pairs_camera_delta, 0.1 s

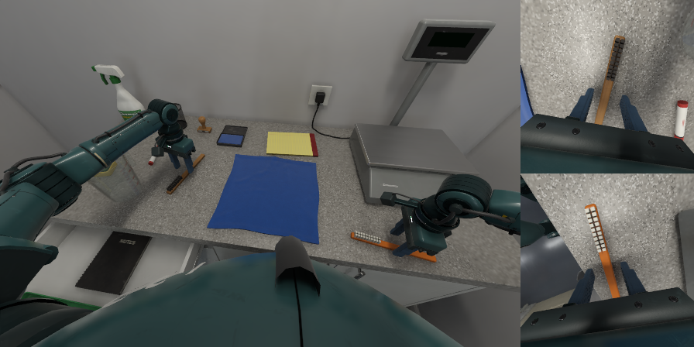R 357 177 485, 1 66 75, 34 -71 62, 48. L -273 -23 667, -2 71 70, -93 -28 25, 48. Base. Head 8 48. Camera 669, 0 -67 -74

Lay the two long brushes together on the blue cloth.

R: position x=+1 y=+13 z=+13 rotation rx=+0.2 ry=+0.0 rz=+0.0 | L: position x=+0 y=+13 z=+13 rotation rx=+0.2 ry=+0.0 rz=+0.0 | base forward=+0 left=+0 turn_left=+0.0 | head pan=+0.1 tilt=+0.0
